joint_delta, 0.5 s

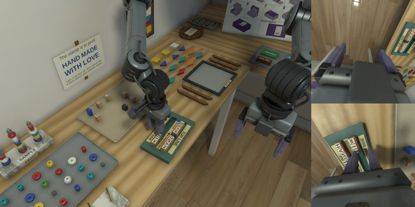R joints 17 14 -49 71 -52 -62 -80, 358 -76 64, 0 0 -100, -7 -100 0, 30. L joints -15 -9 12 115 -35 -100 20, 330 240 216, 0 0 -100, 0 -100 0, 94. Torso joints 771. Base. Camera 778 247 725, -56 -43 -71, -60 80 -1

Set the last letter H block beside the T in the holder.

R366515749571555436774500 L500500500500500500501500 B500500500
